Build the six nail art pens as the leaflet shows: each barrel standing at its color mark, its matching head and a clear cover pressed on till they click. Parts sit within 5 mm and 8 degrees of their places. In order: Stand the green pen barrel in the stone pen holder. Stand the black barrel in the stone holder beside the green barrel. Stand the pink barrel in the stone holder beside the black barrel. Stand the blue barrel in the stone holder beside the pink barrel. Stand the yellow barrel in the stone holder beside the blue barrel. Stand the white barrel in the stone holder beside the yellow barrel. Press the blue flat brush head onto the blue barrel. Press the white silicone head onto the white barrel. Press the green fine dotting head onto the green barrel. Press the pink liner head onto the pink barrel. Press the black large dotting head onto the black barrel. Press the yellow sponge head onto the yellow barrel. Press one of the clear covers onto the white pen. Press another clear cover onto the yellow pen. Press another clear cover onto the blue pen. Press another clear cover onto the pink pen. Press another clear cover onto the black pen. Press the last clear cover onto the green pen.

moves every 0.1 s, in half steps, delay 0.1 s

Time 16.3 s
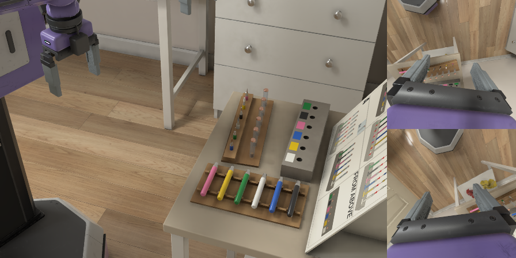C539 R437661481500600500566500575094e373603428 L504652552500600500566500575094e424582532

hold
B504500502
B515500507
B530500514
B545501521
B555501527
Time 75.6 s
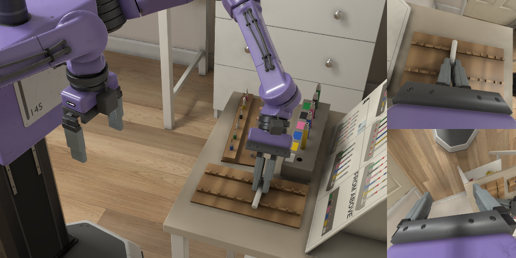C539 R456661432500600500553500585094e393608377 L536714451479576439406500533011e517633553

L498496500
L498480500
L500464500502502498500
L504460504508510488500
L506468508515518478500
L510478512519522471500e491456480
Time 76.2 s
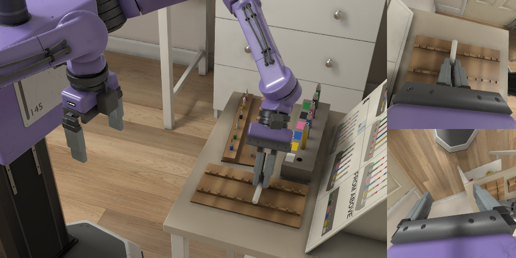C539 R456661432500600500553500585094e393608377 L536709452480579441407503536010e515628552

L514482512521524469500e491460478
L516482515523524467500
L517482517523524467500
L517482517521524465500
L517484517521524467500
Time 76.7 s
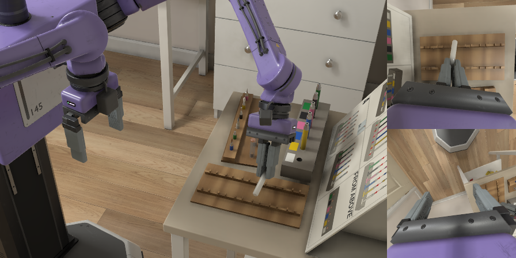C539 R456662432500600500553500585094e393608377 L539705454490589456416516551010e513620548

L519482517521524467500
L519482517523524467500
L521482517523524467500e483466479
L519482517521524467500
L521482517521524467500
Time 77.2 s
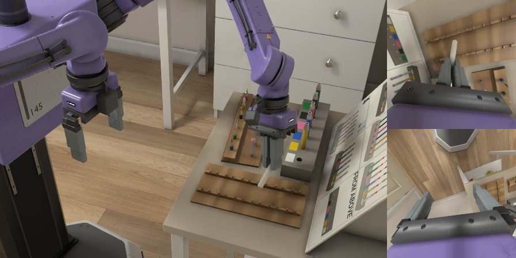C539 R456661432500600500553500585094e393608377 L543701458508596473434526570010e509611543

L521482517521524467500
L521482517523524467500
L521482517521524467500
L521482517521524467500e479472481
L523484517521524467500e479474483
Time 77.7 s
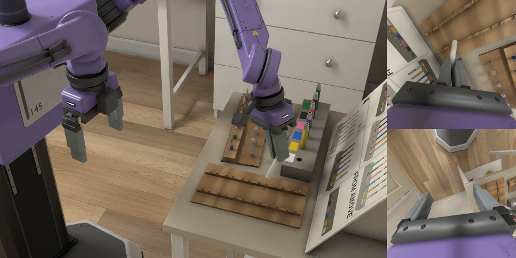C539 R456662432500600500553500585094e393608377 L548697462526595483453528584010e505605539

L523484517521524467500e479474481
L523484517521524467500e477474479
L523482517521524467500e477476479
L523484517523524465500e477478479
L525484517521524465500
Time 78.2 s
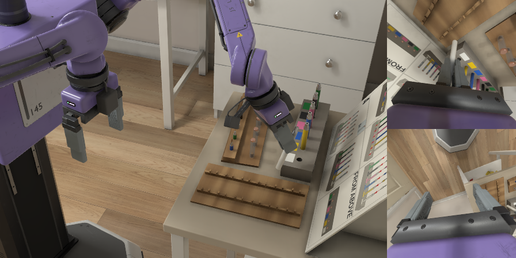C539 R456662432500600500553500585094e393608377 L553694465547588491476523594010e500599535

L523488517521524467500
L525490517521524467500
L523494517521524467500
L525498517521524467500
L522502513521522469500
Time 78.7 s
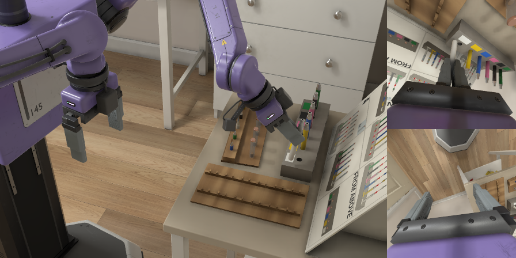C539 R456661432500600500553500585094e393608377 L558691469567574494498510599010e496596531

L516504509515516476500
L506502504
hold
hold
hold
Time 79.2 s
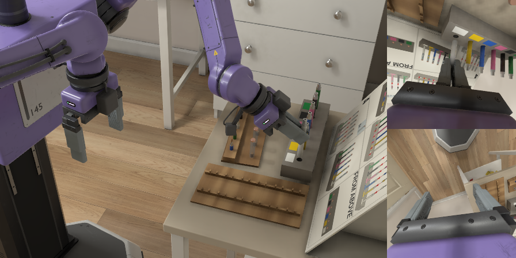C539 R456662432500600500553500585094e393608377 L561692471576564493510500600010e495595527

L500510500
L500520500
L500528500e516516495
L500526500
L500518500
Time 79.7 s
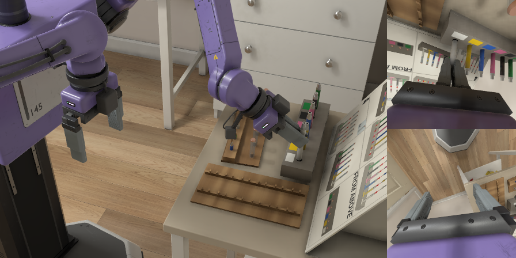C539 R456661432500600500553500585094e393608377 L561695471576564493509500600010e496597526

hold
hold
hold
L500512500
L500526500
L500532500
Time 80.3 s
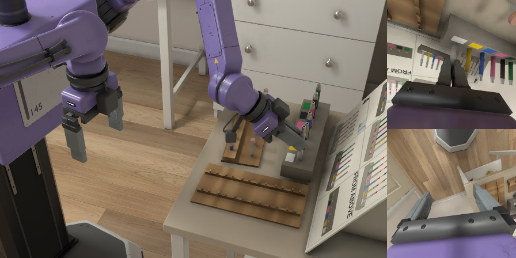C539 R456661432500600500553500585094e393608377 L561698471577564493509500600010e498599525

L500528500
L498516500
L498508502500500500511
hold
L500502500
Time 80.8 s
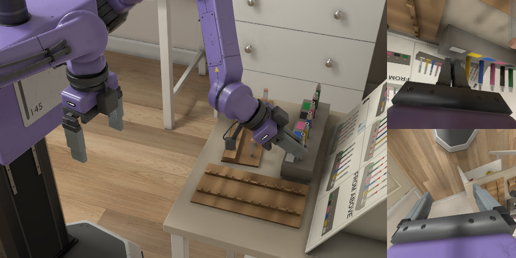C539 R456661432500600500553500585094e393608377 L561702471576564493509500600019e500601523

hold
L498498500
L482484501
L464470505500500502500
L450470508504502514500
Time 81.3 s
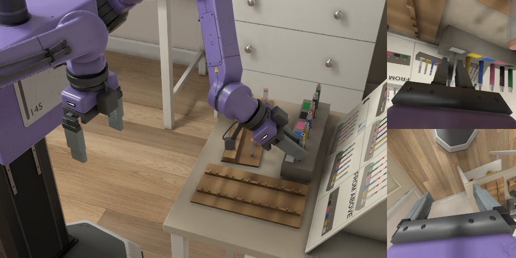C539 R456662432500600500553500585094e393608377 L561702471576564493509500600021e499601523

L445482516505504528500
L445494520507506538500
L445500522507508540500
L443502524507508542500e500492562
L443502524507508542500e508502566
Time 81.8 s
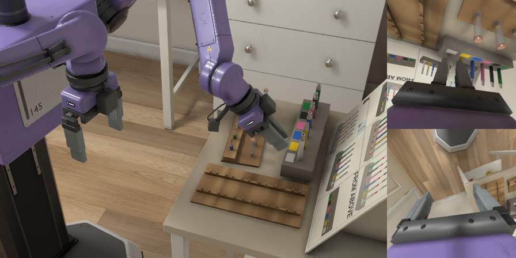C539 R456662432500600500553500585094e393608377 L548698475561579493513499599021e495594534

L443504526509506542500e514510567
L443504526509508542500
L443506528509508542500
L443508526507508542500
L443510526507506542500
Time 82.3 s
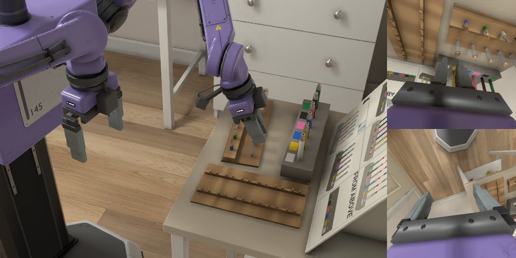C539 R456662432500600500553500585094e393608377 L537699480537593495519498598021e497595545

L443512526507506544500
L445518526509508544500e527536535
L449522524509508540500e527538527
L465518517505506528500e519528517
hold
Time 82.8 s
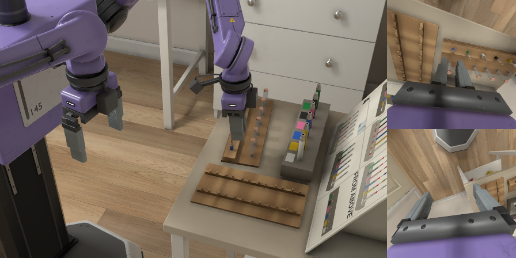C539 R456661432500600500553500585094e393608377 L525701485506600499525500597021e501602554

L494502502
hold
hold
L500528498
L500554496
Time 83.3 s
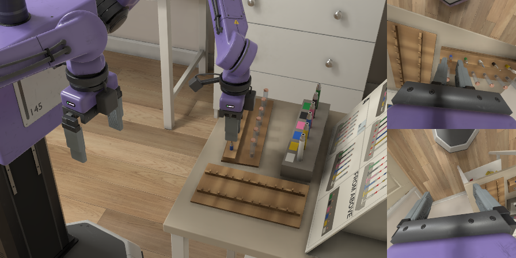C539 R456661432500600500553500585094e393608377 L523703486500600499526500597021e502603555

L498562496502500500500
L498544498
L498522500e510512494
Le506508504
hold
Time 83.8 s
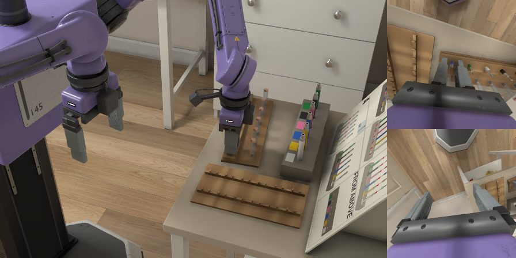C539 R456662432500600500553500585094e393608377 L523712485500600500526499597021e505606550

L500500500500500500478
hold
hold
hold
L500496500
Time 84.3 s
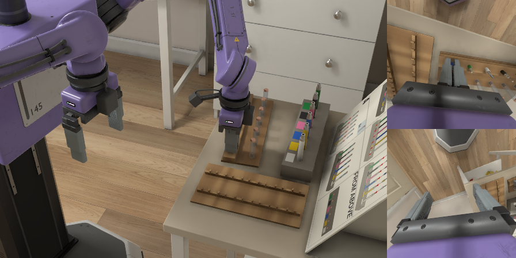C539 R456662432500600500553500585094e393608377 L522712486500600500526500597007e506607550

L500480500
L504458500
L524434503
L550418506500504500500
L576416509500506502500e493500530
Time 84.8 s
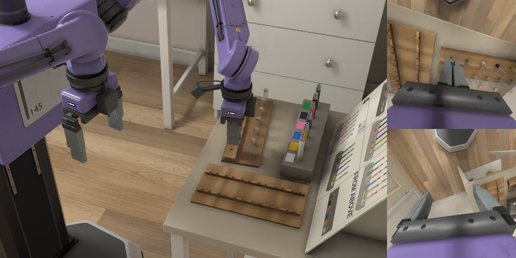C539 R456661432500600500553500585094e393608377 L525705486500600500526500597007e504605552

L592422511500506502500e501508520
L604432514500506500500e508514508
L608438512500506500500e510512494
L612444512500506498500e515516482
L614452512502506498500e519518473
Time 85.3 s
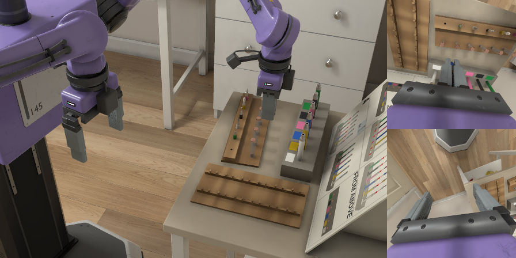C539 R456662432500600500553500585094e393608377 L545689488499600500531501595007e504606556

L618468514502506498500
L612484514500506498500
L580496511
L540502505500502498500
hold
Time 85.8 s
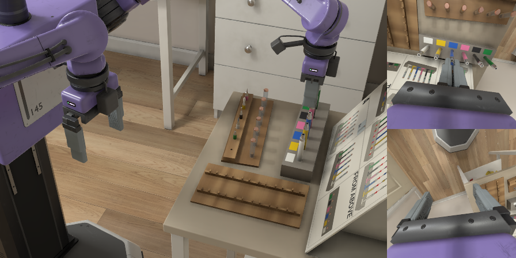C539 R456662432500600500553500585094e393608377 L567683491499600500534500594007e509611549

hold
hold
L500510498
L500520498500502500500
L500526498
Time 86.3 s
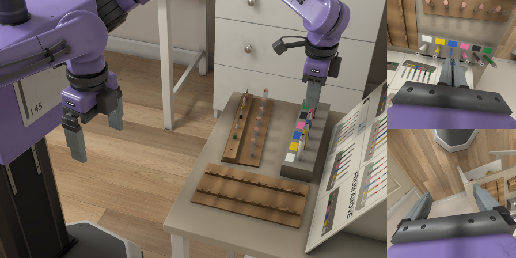C539 R456661432500600500553500585094e393608377 L568684491500600500534500594007e509611548

L500524498
L500516500
hold
hold
L500504500
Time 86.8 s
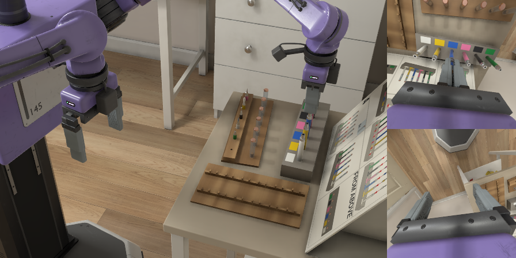C539 R456661432500600500553500585094e393608377 L567688490500600500535500594007e510613548

hold
L500504500
L500510500
L500518500
L500522500
L500522500
L500520502
L502512502
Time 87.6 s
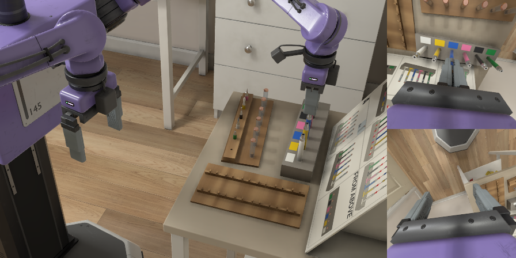C539 R455661432500600500553500585094e393608377 L567689490500600500535500594007e510613548

L500496502
L502482502
L502480500
hold
hold
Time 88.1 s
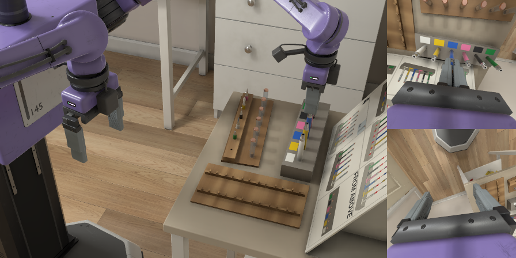C539 R456662432500600500553500585094e393608377 L568688491500600500535500594007e510612548

hold
hold
L500508500
L500514500e506512504
L498516500e506512504
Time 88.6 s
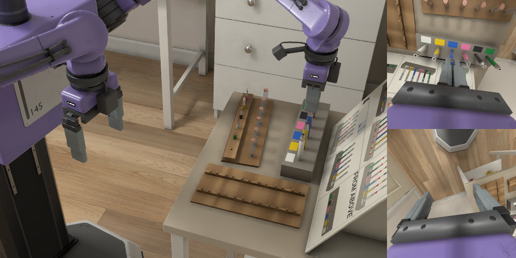C539 R456661432500600500553500585094e393608377 L568687490500600500535500594007e510612548

L500510500500500500515
hold
hold
hold
L500498500
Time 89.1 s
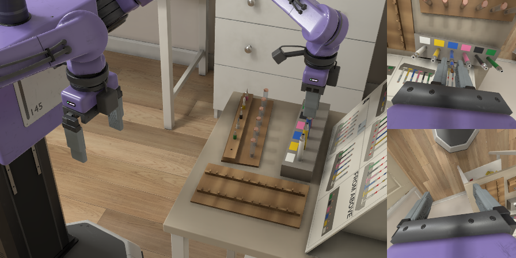C539 R456661432500600500553500585094e393608377 L568689491500600500535500594022e510614548

L500480500
L496458502
L474440509500498500500
L445442520500494500500
L419472531
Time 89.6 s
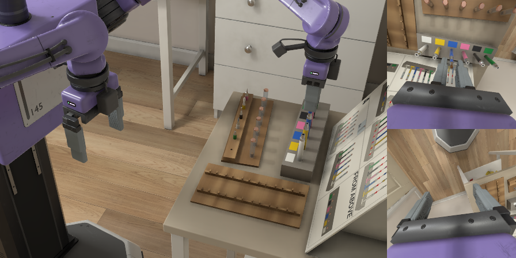C539 R456662432500600500553500585094e393608377 L565682491500600500535500594022e507609551

L405510539500494500500e465482579
L399544541500494502500e471498581
L399562541500492502500e475508575
L403572537500492502500e480510563
L405576537500492502500e482514555
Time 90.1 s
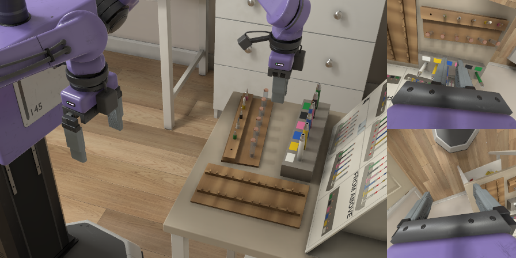C539 R456661432500600500553500585094e393608377 L548685498501600500531500595022e502607565

L409578535500494502500e486518548
L415576533500494502500e489520540
L441556522
hold
hold
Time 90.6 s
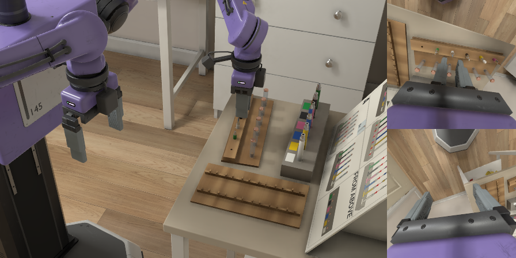C539 R456662432500600500553500585094e393608377 L529701506500600500526500597022e498610575

hold
L500530500
L500556502
L500564502e522520487
L502546500e516516493
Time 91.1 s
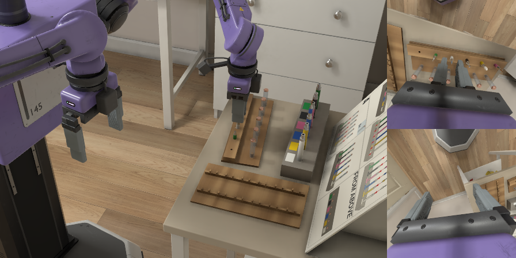C539 R456661432500600500553500585094e393608377 L528706506500600500526500597022e500611574

L500522498e510512496
L500508500
hold
L500500500500500500478
hold
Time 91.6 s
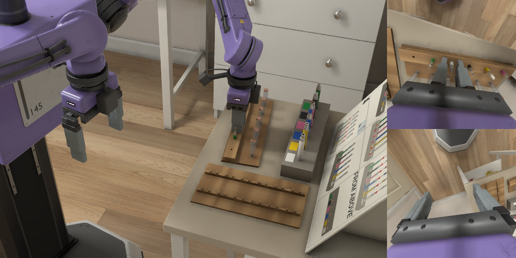C539 R456661432500600500553500585094e393608377 L528712506500600500526500597022e502614573

hold
hold
L500496500
L500480500
L502460496
L519436481500502500500
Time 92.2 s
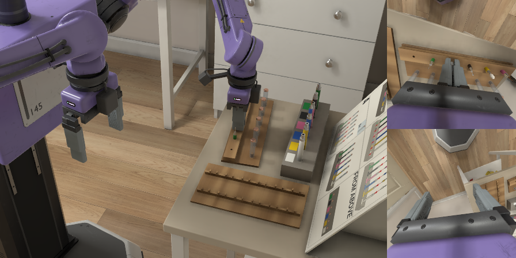C539 R456662432500600500553500585094e393608377 L528712506500600500526500597007e502613573

L537422459500504500500e499474470
L558420438500506500500e512474444
L569428424500508500500e520480429
L575438418500508500500e525486415
L577446417500506500500e525494411
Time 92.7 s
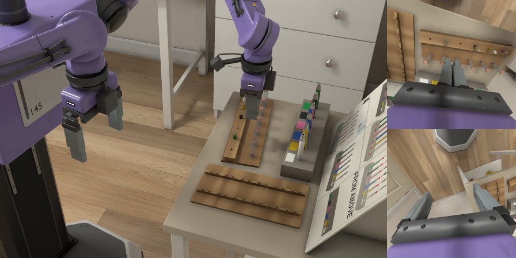C539 R456661432500600500553500585094e393607377 L536696497500600500528500596007e502608566

L577450415500506498500e525500407
L579454413498506498500
L581462411498506498500
R500500500 L579470415498506498500
L554484440
